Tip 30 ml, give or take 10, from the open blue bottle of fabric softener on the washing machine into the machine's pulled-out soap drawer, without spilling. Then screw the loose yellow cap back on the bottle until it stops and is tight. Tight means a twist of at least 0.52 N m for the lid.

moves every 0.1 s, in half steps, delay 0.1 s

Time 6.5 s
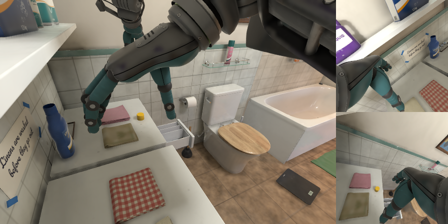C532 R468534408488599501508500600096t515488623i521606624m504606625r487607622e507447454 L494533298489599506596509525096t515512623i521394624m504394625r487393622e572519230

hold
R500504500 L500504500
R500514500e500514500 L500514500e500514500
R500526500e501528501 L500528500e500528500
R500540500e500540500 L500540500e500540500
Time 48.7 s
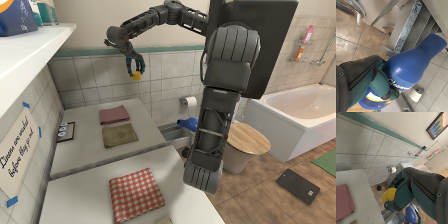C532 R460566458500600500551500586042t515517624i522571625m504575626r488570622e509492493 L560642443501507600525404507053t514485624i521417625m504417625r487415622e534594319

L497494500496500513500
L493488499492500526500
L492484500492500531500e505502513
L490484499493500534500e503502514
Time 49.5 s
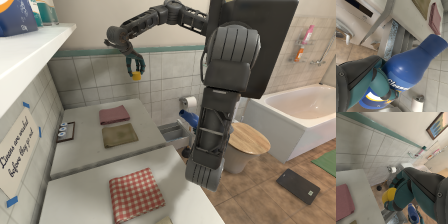C532 R461566458500600500551500586042t515517624i522571625m504575626r488570622e509492493 L556638442496517598560421516053t512485624i521417625m504417625r487415622e536595322

L476456496491500536500
L472456495491500536500
L462454497493500534500e483500503
L447456495493500534500e472498501
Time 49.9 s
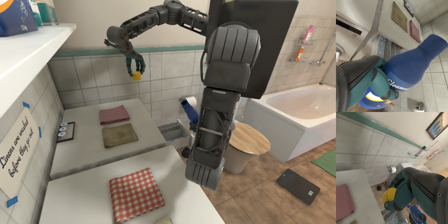C532 R461566458500600500551500586042t515517624i522571625m504575626r488570622e509492493 L550629441491522597578441520053t512486624i521418625m504417625r487415622e536595322

L428456495493500534500e463494495
L412456494491500533500e454488490
L401456495492500531500e447484486
L398460495494500530500e446482485
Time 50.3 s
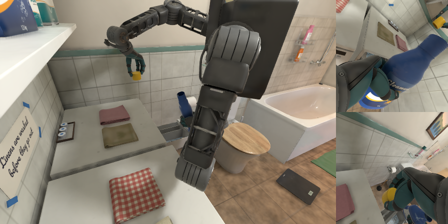C532 R461566458500600500551500586042t515517624i522571625m504575626r488570622e509492493 L534621440486526596590463523053t512486624i521418625m503417625r487415622e528594322

L398462495494500530500e446480485
L399460493495498528500e447476486
L398462492494498527500e447474483
L398466489492500526500e449470482
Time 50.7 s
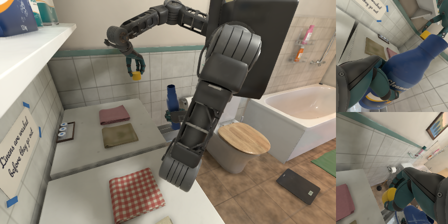C532 R461566458500600500551500586042t515517624i522571625m504575626r488570622e509492493 L510612439479527594596487525053t512486624i521418625m503418625r487416622e514588318

L398476483494500521500e451466473
L397486475496500516500e457462467
L404504468499500510500e464462463
L413518464e472466465
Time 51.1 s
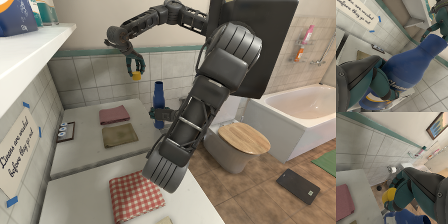C532 R461566458500600500551500586042t515517624i522571625m504575626r488570622e509492493 L492609435476527593597499525053t512486624i521418625m503418625r487416622e507582313

L437532471e485478478
L460540481e494490492
L480538492
L490530496
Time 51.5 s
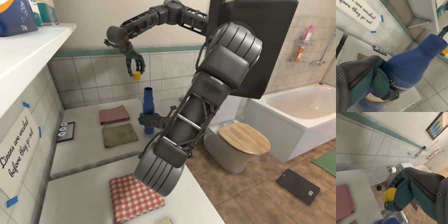C532 R461566458500600500551500586042t515517624i522571625m504575626r488570622e509492493 L480617430476527593597500525053t512486624i521418625m503418625r487416622e503577308

L494514497
L499504499
hold
Lt503465491
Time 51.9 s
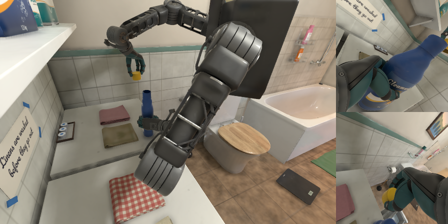C532 R460566458500600500551500586042t515517624i522571625m504575626r488570622e509492493 L479620429476527593597500525053t513487624i521418625m503418625r487416622e503578309

R504500496 Lt502468493i500520497m501513498r500503500
R519500468 Lt502475495i500516498m501510498
R538500437 Lt501480497i500513499m501509499r500502500
R550502418 Lt501484498i500511499m501508499r501501500
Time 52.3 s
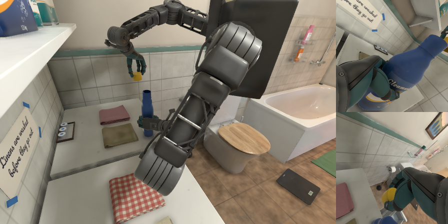C532 R463566454500600500551500586042t515517624i522571625m504575626r488570622e509492493 L479620429476527593597500525054t513487624i521418625m504418625r487416622e503578309

R554502416 Lt500486498i500510499m500507499
R550506421 Lt500487499i501508499m500506499
R543510431 Lt500488499
R532512448 Lt500489499i501507499
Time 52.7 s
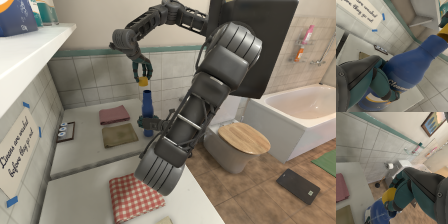C532 R474567437500600500551500586042t515517624i522571625m504575626r488570622e506492485 L479620429476527593597500525055t513488624i521419625m504419626r488416622e503578309

R522510465 Li500506500
R511506483 Lt500490500m500505500
Lr499500500
hold
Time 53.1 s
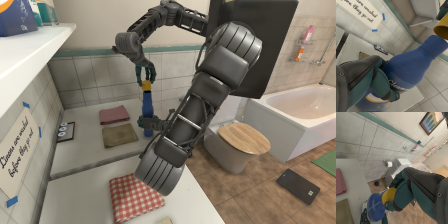C532 R478569430500600500551500586042t515517624i522571625m504575626r488570622e505493481 L479620429476527593597500525055t513489625i521419626m504419626r488416622e503578309

Lt500490499
R500502503499500499500 Lr500501500
R497508509491500492500 Lt500491499i500506500
R493512516485500483500 Li500505499m501504499
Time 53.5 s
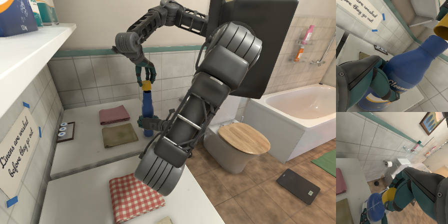C532 R478569430501600499551500586042t515517624i522571625m504575626r488570622e505494481 L479620429476527593597500525055t513489624i521419626m504419626r487416622e503578309

R491518516482500478500
R490520510484500479500 Lt499491499
R495518506490500488500
R499512501
